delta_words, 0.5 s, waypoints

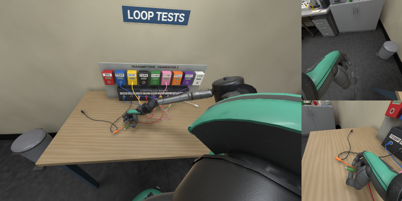R -115 530 379, -30 86 -42, -81 1 58, 12, tips 17 28 106, 18 66 108, 7 43 74, -10 40 66, -21 39 60. L -570 383 -60, -4 89 45, 89 -17 43, 10, tips 18 -29 106, 18 -65 108, 6 -44 74, -10 -41 66, -22 -39 60. Base. Head -41 37. Camera 558, 3 64 76, 100 -5 0

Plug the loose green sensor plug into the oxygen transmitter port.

R left 14 down 26 away 3 ccw 2 close 2t500501501i500499500m500500501r500500501l500500501 L right 0 open 1t500500501i500500500m500501500r500500499l500500500
